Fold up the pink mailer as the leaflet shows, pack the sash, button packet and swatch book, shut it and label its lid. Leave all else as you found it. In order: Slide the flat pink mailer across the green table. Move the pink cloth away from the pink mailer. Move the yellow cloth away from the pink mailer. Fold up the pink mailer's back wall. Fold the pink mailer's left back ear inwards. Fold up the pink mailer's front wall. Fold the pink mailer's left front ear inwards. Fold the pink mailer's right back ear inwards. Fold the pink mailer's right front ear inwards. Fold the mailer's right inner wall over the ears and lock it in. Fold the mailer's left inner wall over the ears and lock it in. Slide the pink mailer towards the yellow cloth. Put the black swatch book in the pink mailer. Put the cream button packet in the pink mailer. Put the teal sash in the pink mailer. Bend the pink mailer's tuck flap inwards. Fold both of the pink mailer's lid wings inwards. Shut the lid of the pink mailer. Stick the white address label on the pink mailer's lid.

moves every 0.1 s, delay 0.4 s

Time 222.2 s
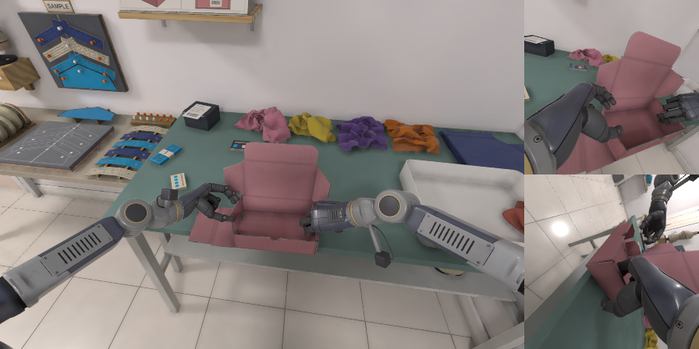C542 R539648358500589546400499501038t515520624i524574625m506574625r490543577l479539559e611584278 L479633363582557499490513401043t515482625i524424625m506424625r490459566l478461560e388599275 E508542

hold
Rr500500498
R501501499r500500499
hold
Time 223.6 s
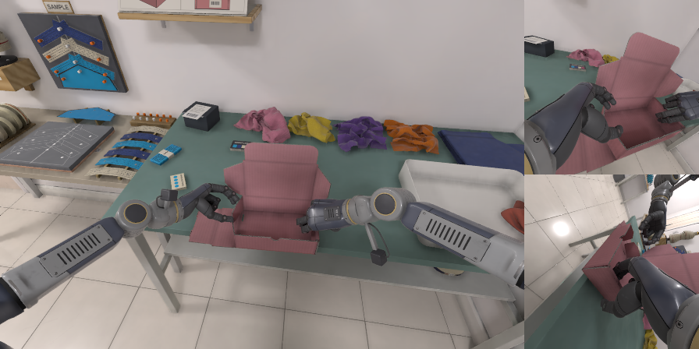C542 R536646359500589546400500501041t515519624i524575626m506575625r490540566l478539560e610582280 L478633363582557499490513401043t515482625i524424625m506424625r490459566l478461560e388599275 E508542

hold
hold
hold
R500483499t500498500i500502500m500502500e502489501 L495502501500500499500t500505500i500496500m500495500
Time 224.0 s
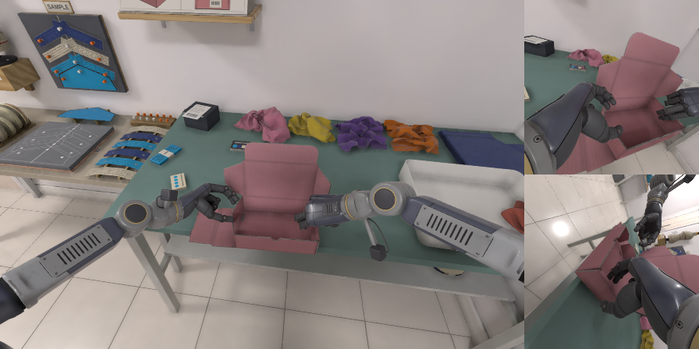C542 R535643359500589546400500501043t515518624i524576626m506576625r490540566l478539560e610580281 L478633363582557499490513401043t515482625i524424625m506424625r490459566l478461560e388599275 E508542

R498468500e502478504 L490505504500500498500
R484471503497502501500 L488507505500499498500
R469483507494505502500 L489508505499499498500m500499500
R462493511494506503500 L492510504499500498500
R463502513495506503500e471498527 L495513502
R473517509496504502500e476504520 L497513500500500499500
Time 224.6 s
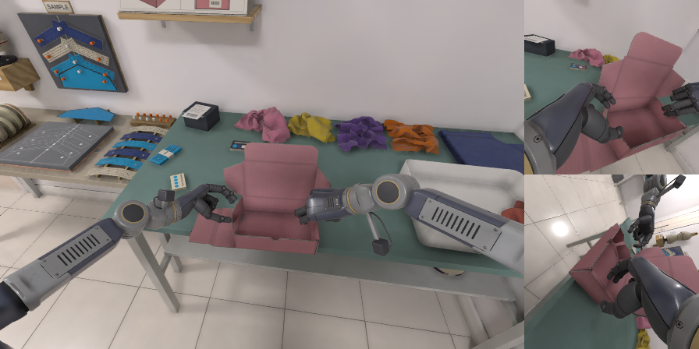C542 R535636359500589546400500501046t515517624i524577626m506577625r490540566l478539560e611575281 L476634364583555499490513401049t515485625i524421625m506421625r490459566l478461560e389602273 E508542

R484531504498502501500 L500513499
R494539501499501501500 L501514499
R499539499 L502512499
R501529498e494519499 L505508499
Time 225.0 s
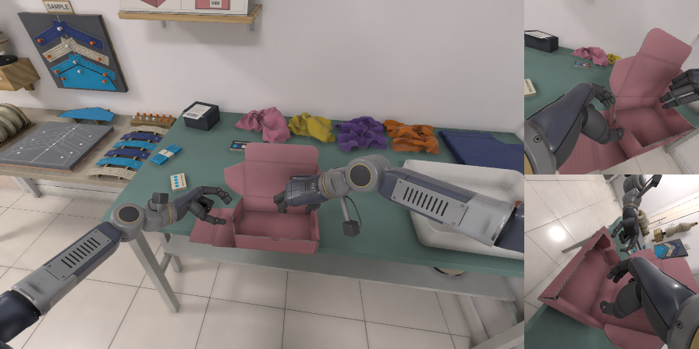C542 R520633363501592538400497509047t515516624i524578626m506578625r490540566l478539560e601571292 L473639366585553498491512401052t515487625i524420625m506420625r490459566l478461560e393608271 E508542

R501517498 L509502498
R501512499 L513500497
R501511498 L517499497e500497508
R502511499 L521499498e500496510
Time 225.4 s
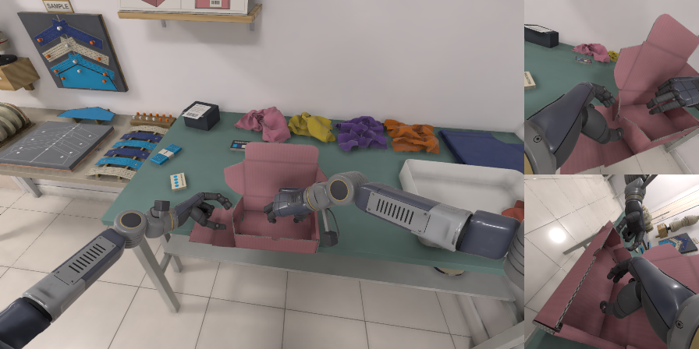C542 R516648365500594535401496511047t515516624i524578626m506578625r490540566l478539560e596580295 L473645366585553498491512401052t515487625i524420625m506420625r490459566l478461560e396613270 E508542

L523501499e502497511
Rt502500501i501502501 L523501499
R502511499i502503501 L521500498
L516500498
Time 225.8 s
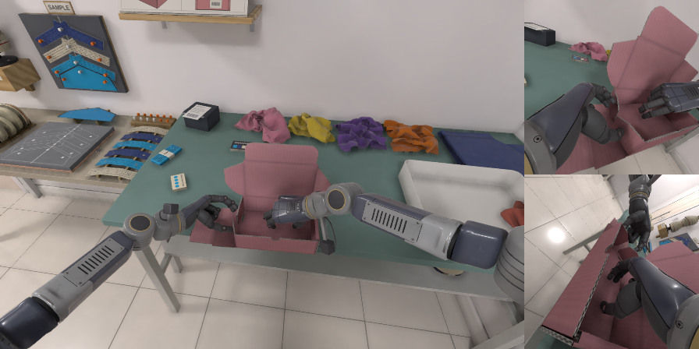C542 R515652365499593537401495511046t514516624i523576625m506578625r490540566l478539560e595584295 L478646366585553499491512401052t515487625i524420625m506420625r490459566l478461560e397613273 E508542

Rt503501501i502504501 L509500500
L504500500
hold
Rt503500500i502504500
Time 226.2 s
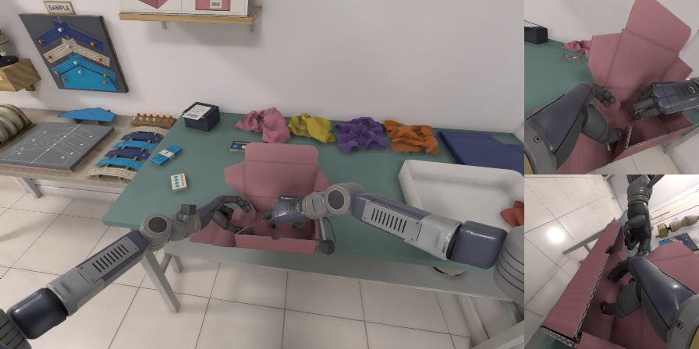C542 R515652366499593536401495511046t514515624i523576625m506578625r490540566l478539560e595584295 L487646365585553498491512401052t515487625i524420625m506420625r490459566l478461560e398612277 E508542

Ri502505500 L499500501
L494500501t501500500
Rt504500500i503505501 L488500502
L484500502
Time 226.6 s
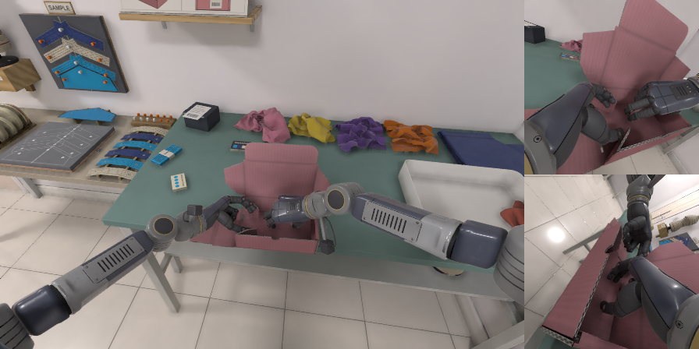C542 R515652366500593537401495511046t514516625i523576625m506578625r490540566l478539560e595584296 L490646365585553499491512401052t515487625i524420625m506420625r490459566l478461560e398611279 E508542

L482500502
L481500502t499500500
Ri502505501 L480499501501500501500t499496500i500504500m500504500e496499493
Rt503499501 L473497500506503505500t500484498i499508500m500508499r500500499l501500499e494498491
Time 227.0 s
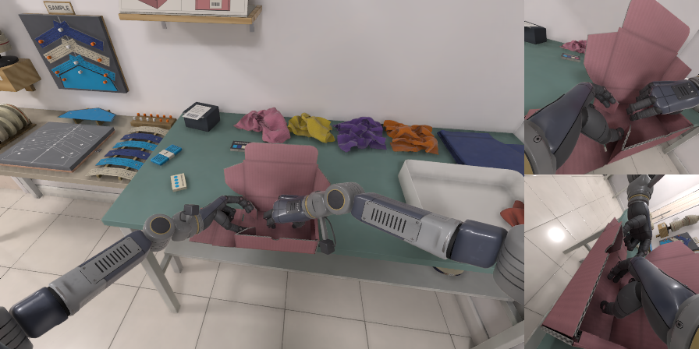C542 R515652366500593537401495512046t514516624i523577625m506578625r490540566l478539560e594583296 L487646366585553499491512401051t515487625i524420625m506420625r490459566l478461560e398612277 E508542

L468495498512508510500t500497500i500503500m500503500r500501500l501500500e494498489
Ri502506501 L473496495517512514500t501487498i499506499m500507498r500500499l500500499e496499491
L483498492521514517500t500506500i500498500m500498500r500500501l500500501e497500492
L490500490523515519500t500504500e497500493
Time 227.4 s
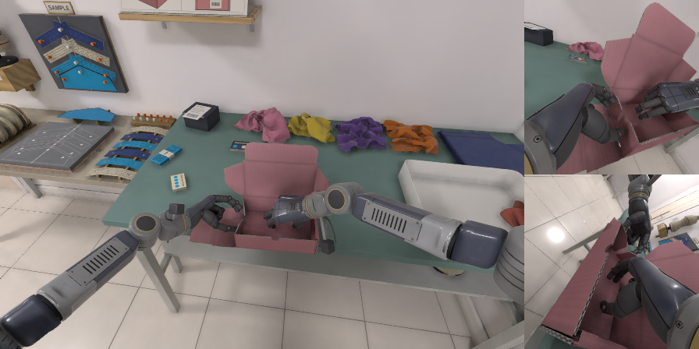C542 R515652366499593537401495511046t515516624i524577625m506578625r490540566l478539560e595584295 L479645366585553499491513401051t515486625i524420625m506420625r490459566l478461560e397613273 E508542

L492500489523515519500
L492500489523515519500
L492501489523516519500
Ri501507501 L491502488523515520500e496499489
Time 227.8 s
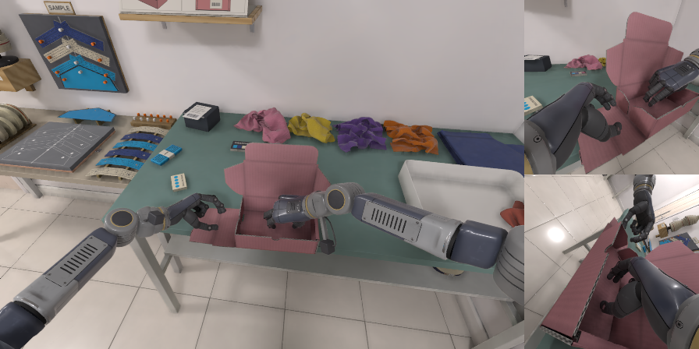C542 R516652366500593537401495512046t515516624i524577625m506578625r490540566l478539560e595584296 L467645364572569502471533410033t515475623i523427625m506427624r490460565l479461559e395612269 E508542

L490503487523514520500e495498485
Rt504498501 L489504484524512520500e497501479
Ri502507501 L487505481524510520500e500504470
L484508477525507520500e505508459
